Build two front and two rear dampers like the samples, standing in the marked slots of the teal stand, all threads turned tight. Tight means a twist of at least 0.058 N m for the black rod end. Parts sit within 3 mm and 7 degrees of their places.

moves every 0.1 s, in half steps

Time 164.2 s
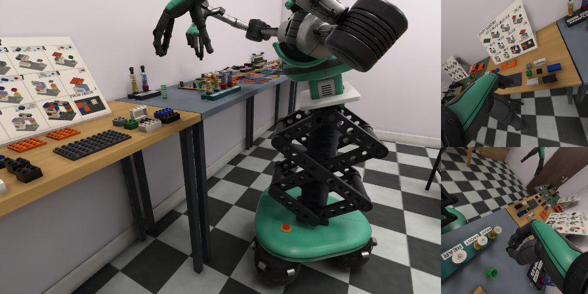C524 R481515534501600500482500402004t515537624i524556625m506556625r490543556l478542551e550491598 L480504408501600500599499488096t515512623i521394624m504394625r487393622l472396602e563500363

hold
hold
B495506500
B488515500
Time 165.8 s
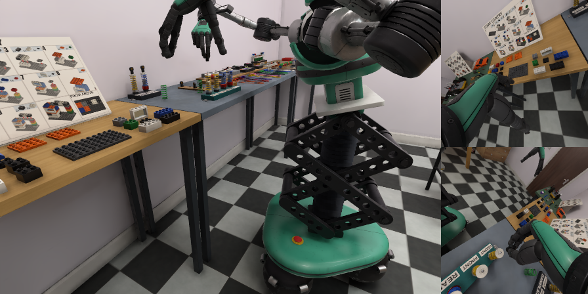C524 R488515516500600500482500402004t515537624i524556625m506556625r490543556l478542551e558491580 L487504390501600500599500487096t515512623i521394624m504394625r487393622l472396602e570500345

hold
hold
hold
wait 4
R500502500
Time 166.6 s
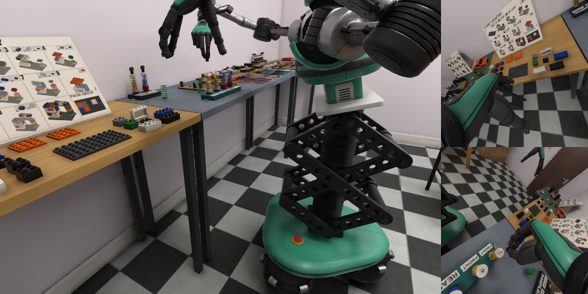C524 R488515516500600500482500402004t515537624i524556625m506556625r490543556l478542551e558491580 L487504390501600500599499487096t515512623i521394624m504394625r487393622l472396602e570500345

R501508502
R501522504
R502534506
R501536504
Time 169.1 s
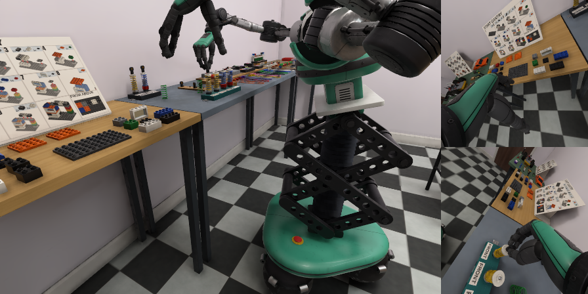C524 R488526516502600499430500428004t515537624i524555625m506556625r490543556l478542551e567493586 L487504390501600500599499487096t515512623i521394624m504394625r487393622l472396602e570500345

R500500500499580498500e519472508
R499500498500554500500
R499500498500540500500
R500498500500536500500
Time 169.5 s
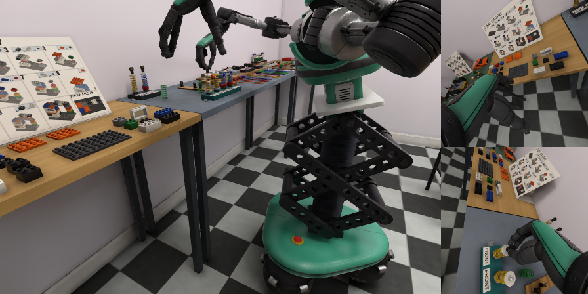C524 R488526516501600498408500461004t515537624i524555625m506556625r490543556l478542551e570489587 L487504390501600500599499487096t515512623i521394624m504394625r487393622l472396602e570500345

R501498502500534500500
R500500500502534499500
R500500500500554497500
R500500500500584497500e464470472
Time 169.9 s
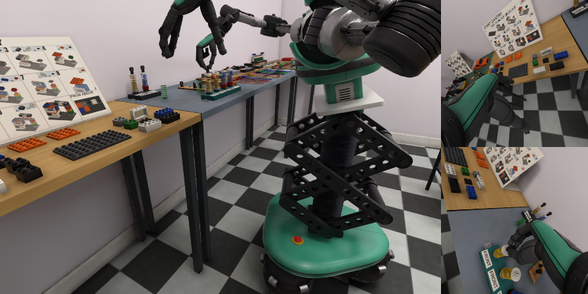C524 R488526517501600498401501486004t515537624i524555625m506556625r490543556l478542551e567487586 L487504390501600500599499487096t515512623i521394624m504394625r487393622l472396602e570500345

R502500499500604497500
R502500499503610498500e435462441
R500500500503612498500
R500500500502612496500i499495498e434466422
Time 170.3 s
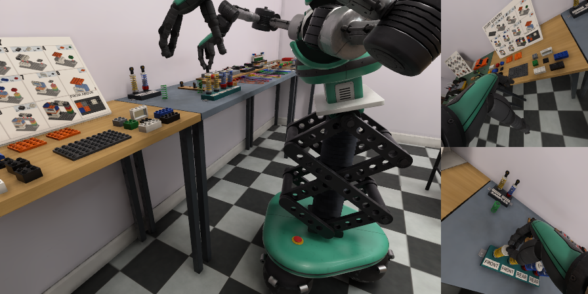C524 R488526517501600498426502567004t515537624i524555625m506556625r490543556l478542551e555480575 L487504390501600500599500487096t515512623i521394624m504394625r487393622l472396602e570499345

R502502499500610497500t501505499i499498499m500498499e446444415
R502500499502610496500t500499500i500501500m500501500e462420403
R500498500503584498500e479432423
R500498500502542499500t500499500i500502500m500502500
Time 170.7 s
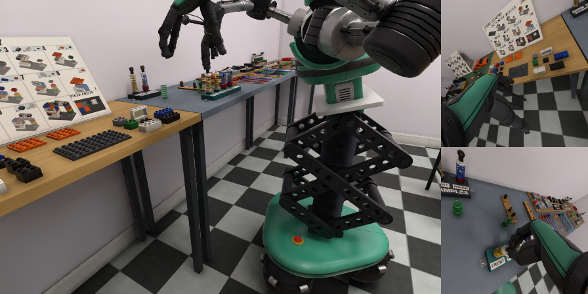C524 R488526517501600499483502598007t515535624i524556625m506557625r490543556l478542551e547467558 L487504390501600500599499487096t515512623i521394624m504394625r487393622l472396602e570500345

R500500500502510499500t500498500i500503500m500502500
R500500500503500500500t500497500i500504500m500503500e500494493
Rt500492500i500509500m500508500r500499502l500500502e500490490
Rr500498506l500499503
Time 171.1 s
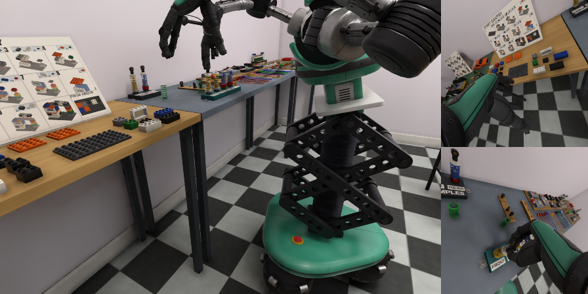C524 R488526517501600500484500599018t515530624i524563625m506563625r490542557l478542552e547465555 L487504390501600500599499487096t515512623i521394624m504394625r487393622l472396602e570500345

R499498498500470500500r500499505l501497504e516482511
R500498500500426500500m500502500r500499503l501498505
R503498500500396500500r500498503l500500503
R504500499500386500500r500498503l500500503
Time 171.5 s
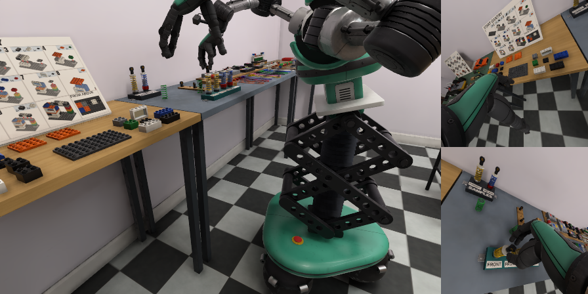C524 R488526516501600500435501576025t515527624i524566625m506566625r490540562l478540557e553463563 L487504390501600500599499487096t515512623i521394624m504394625r487393622l472396602e570500345

R502498499498384501500r500499503
R502500499498384501500e567536582
R503500500498386501500r500501501l500500501
R501500502500388500500r500501501
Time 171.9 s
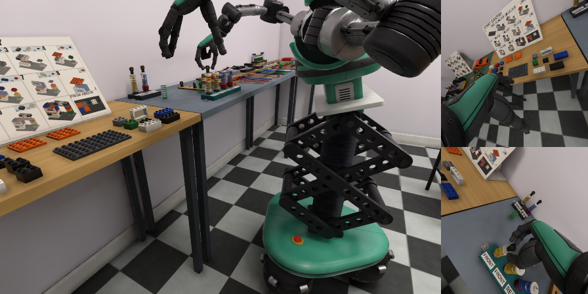C524 R489526516501600501400501504025t514526624i524566625m506566625r490540565l478539559e566470580 L487504390501600500599499487096t515512623i521394624m504394625r487393622l472396602e570500345

R501498502498394501500r500501501e541542541
R500498503497400500500
R500498503497402500500r500500501
R498498501497402500500e485556506
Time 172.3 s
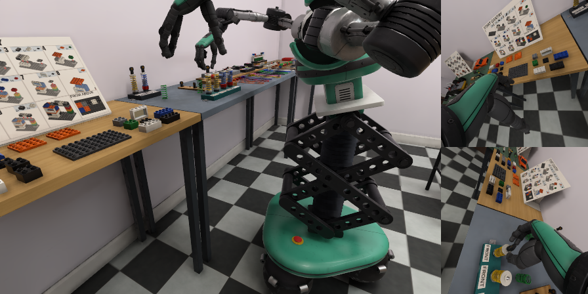C524 R489526516501600501423501436025t514526624i524566625m506566625r490540566l478539559e571479586 L487504390501600500599499487096t515512623i521394624m504394625r487393622l472396602e570500345

R498500501497400500500
R501502502499394498500
R500500500500388500500t501502500i500499500m500499500
R500500500498386501500t501505500i500496500m500495500
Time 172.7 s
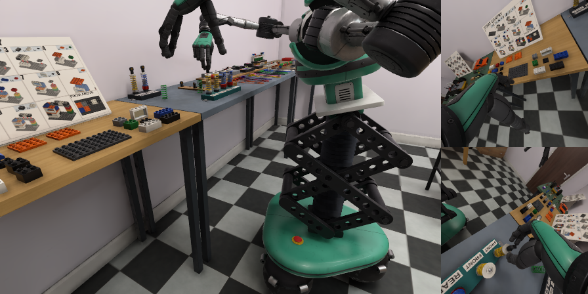C524 R489526517500600501489501401024t515527624i524566625m506566625r490540566l478539559e561489582 L487504390500600500599500487096t515512623i521394624m504394625r487393622l472396602e570500345

R500500500499388498500t500505500e424512432
R500500500499420498500t500505500i500496500m500495500
Rt500504500i500496500m500495500
Rt500504500i500496500m500495500
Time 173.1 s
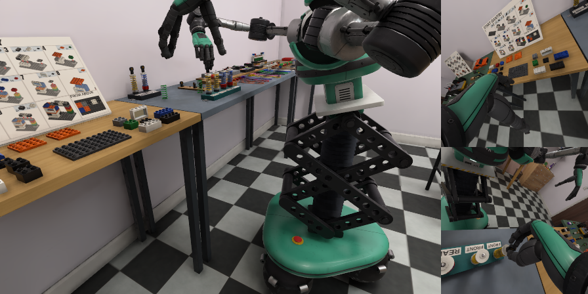C524 R488526516501600500534499406012t515533624i524560625m506559625r490540566l478539559e551491572 L487504390501600500599499487096t515512623i521394624m504394625r487393622l472396602e570500345

Rt500504500i500496500m500495500
Rt500504500i500496500m500495500
Rt500505500i500496500m500495500
R500500500500516500500t500500499i500495500m500500499
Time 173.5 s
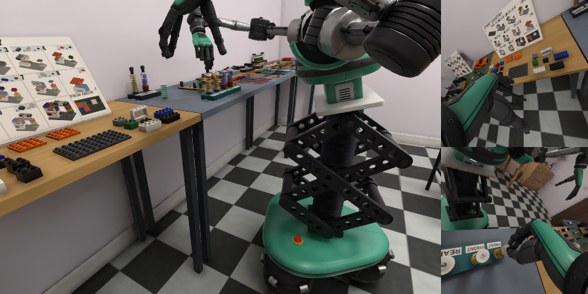C524 R489526516501600500533500406005t515536625i524556626m506555626r490540566l478539559e550491572 L487504390501600500599499487096t515512623i521394624m504394625r487393622l472396602e570500345

R500500500501558502500t500503499i500499500m500498499
R501500502503596500500t501509497i499498499m500496498r500500499l501500499e566488560
R503500500500614500500t502515496i499497498m500492497r500500497l501500497
R502500499498614501500t502517494i499494497m499491496e572470548
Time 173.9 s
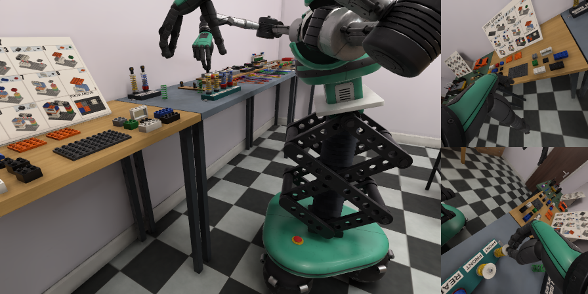C524 R489526517501600501467501406004t515537624i524556625m507555626r490540564l479539557e562489582 L487504390501600500599499487096t515512623i521394624m504394625r487393622l472396602e570500345

R500498497498608501500t502515495r500500497
R500498497500604503500t501515495r500500497l501500498
R499498498500602503500i498493498r500500497l501501498
R499498498498600501500r500500497l500501498e507454492
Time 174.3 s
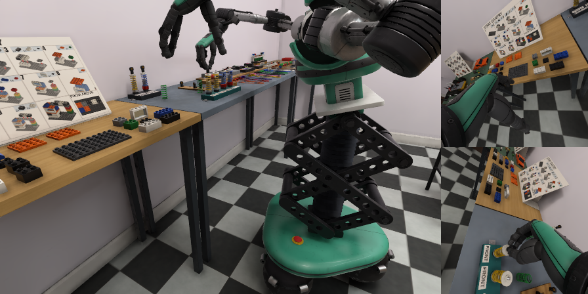C524 R489526516501600500412501453003t515537624i524556625m506555626r490540561l479540555e571481586 L487504390501600500599499487096t515512623i521394624m504394625r487393622l472396602e570500345

R499498498500602500500r500500497l500500498
R499500498500608500500l500500498
R499500498501612502500i499493497r500501498l500501498e447456447
R497498500503614500500
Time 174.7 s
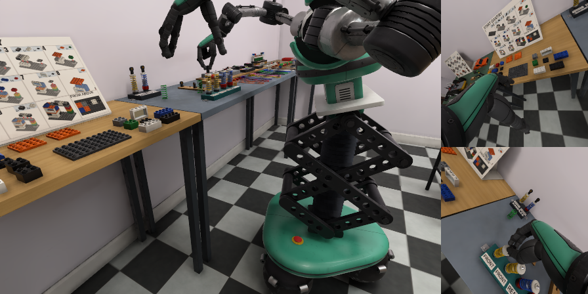C524 R488526516501600500404501528003t515537624i524556625m506555626r491540558l479541552e565472580 L487504390501600500599499487096t515512623i521394624m504394625r487393622l472396602e570500345

R498498501502616499500e428464419
R498498501502616499500t502514495i499494498r499501499l500501499
R500500500502616499500t501507498i499497499m500496498r500500499e437476410
R502500499502616499500t500499500i499500500m500501500r500499500l500499500e449466403
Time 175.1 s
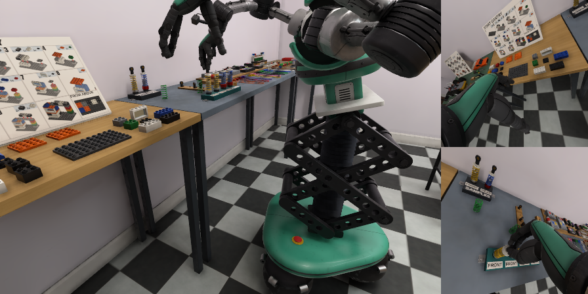C524 R488526517500600499447501585003t515537624i524556625m506555626r490541557l478542551e551466564 L487504390501600500599499487096t515512623i521394624m504394625r487393622l472396602e570500345

R502498499502588499500i500501500r500499501l500499501e466472423
R502498499502542499500t500499500i500502500m500502500r500500501
R501500502502482499500t500499500i500503500m500502500
R501498502499428498500t500497500i500504500m500503500e533492547
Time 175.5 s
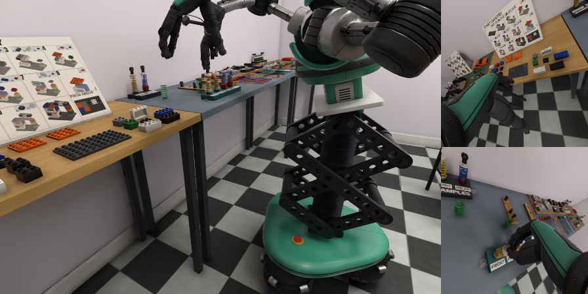C524 R488526517501600501470500595009t515535625i523558625m506558626r490540558l478541552e548463555 L487504390501600500599499487096t515512623i521394624m504394625r487393622l472396602e570500345

R503498500499398498500t500492500i500509500m500509500r500500502l500500502
R503498498500388500500t500492500l500500503e561506584
R503500498500384500500r500501504l500499503
R502500499500384500500r500500504e568532584
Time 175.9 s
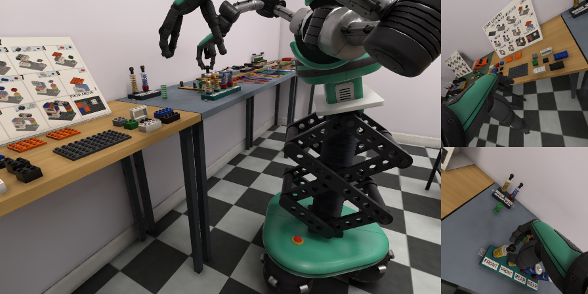C524 R488526516501600501410501544025t515527625i524567625m506566626r491541561l478540555e559464571 L487504390501600500599499487096t515512623i521394624m504394625r487393622l472396602e570500345

R503500500498386501500l500500502
R503500500497390500500l500500502e556544561
R501498502497394500500r500500502
R500498500498398501500r500500503l501499503
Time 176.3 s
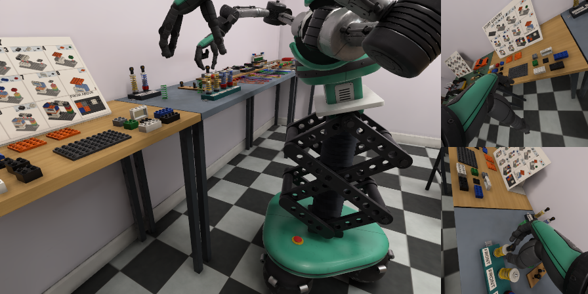C524 R489526516502600501403502477026t515526625i524567625m506567626r491540564l478540557e571473584 L487504390500600500599500487096t515512623i521394624m504394625r487393622l472396602e570500345

R500498500498402501500t500501500
R498498501497404500500e483560508
R500500503497402500500
R500502503499396498500
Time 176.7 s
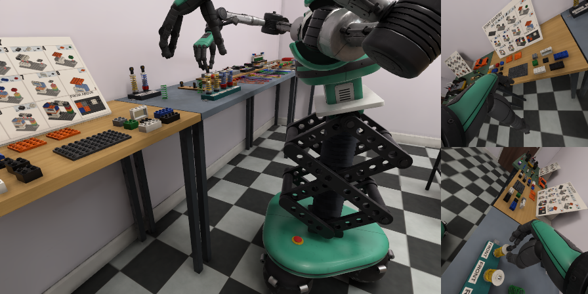C524 R489526516501600501441501419025t515527625i524567625m506567626r491540566l479539560e568484586 L487504390501600500599499487096t515512623i521394624m504394625r487393622l472396602e570500345

R501500502499390498500t500503500i500499500m500497499
R500500500499386498500t500506500i500495500m500494499
R500500500497388500500
R499498498499422498500t500506500i500495500m500495500
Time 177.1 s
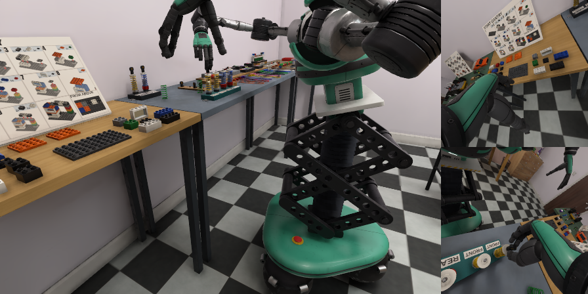C524 R489526517501600499524499403015t515532625i524562625m506561625r491540566l479539560e554491576 L487504390501600500599499487096t515512623i521394624m504394625r487393622l472396602e570500345

R502500499500464500500t500505500i500495500m500496500
Rt500505500i500495500m500496500e495492494
Rt500505500i500495500m500495500
Rt500505500i500495500m500496500
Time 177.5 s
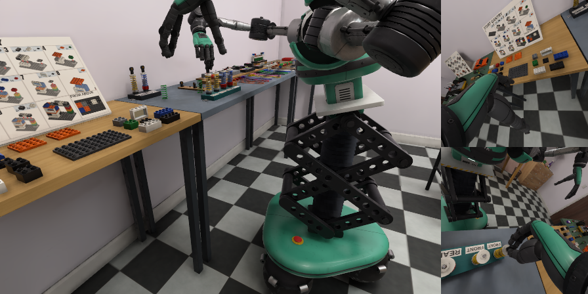C524 R489526517500600500532500405006t515537625i524558626m506557625r491540566l479539560e551490573 L487504390500600500599500487096t515512623i521394624m504394625r487393622l472396602e570500345

Rt500502499i500499500m501500500
R498500501502518499500t501508497i499497498m500498498r499500499l500500499
R498500501503560500500t501514495i499495497m500495497r500500497l500500497
R500500500501596502500t502517494i498493497m499493497l501500497e569490561
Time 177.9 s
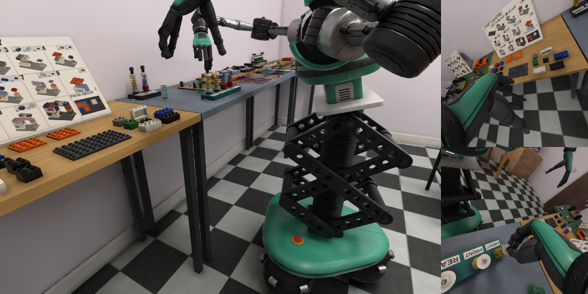C524 R488526517501600501505501400004t515538624i524557625m507557625r490540564l479539558e554490576 L487504390501600500599499487096t515512623i521394624m504394625r487393622l472396602e570500345

R503498500500612503500m499493497r500500497
R502498499498614501500t502515495r500500497l501501498
R500498497498608501500l500500498e560464532
R500498497498602501500r500500497l500500498
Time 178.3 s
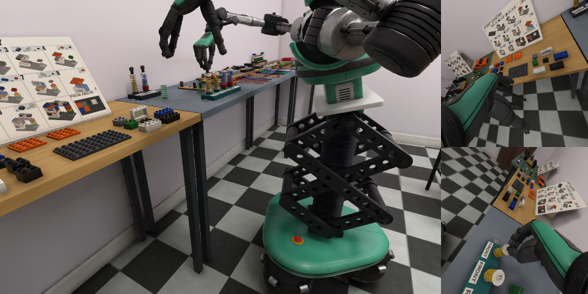C524 R489526517501600501432501426003t515539624i523557625m506557625r490540561l479540555e568485586 L487504390501600500599499487096t515512623i521394624m504394625r487393622l472396602e570500345

R500498497498600501500r500500497l500500498
R500500497500600500500
R499500498500602500500r500501497l500501498e486452478
R497498500501606502500
